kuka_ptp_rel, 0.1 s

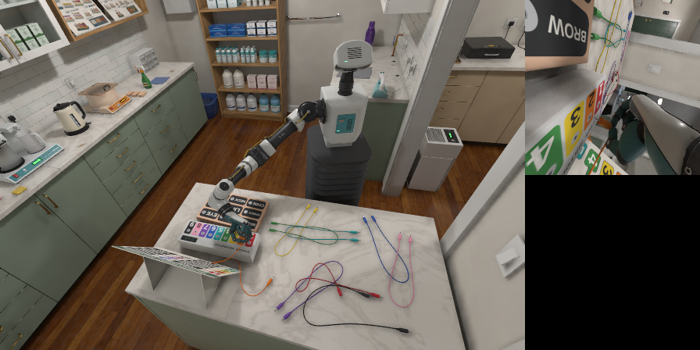R joints 34 52 59 105 -72 -141, 580 -519 980, 88 0 -47, 0 100 0, 0, tips 16 40 106, 19 54 108, 6 45 62, -10 43 56, -22 42 51. Torso joints 366. Base. Camera 1152 -338 1898, -73 -7 -68, -1 100 -9

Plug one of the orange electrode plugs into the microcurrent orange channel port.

PTP_REL {A1 0.62, A2 -0.19, A3 -0.85, A4 -0.31, A5 -0.43, A6 -0.39}
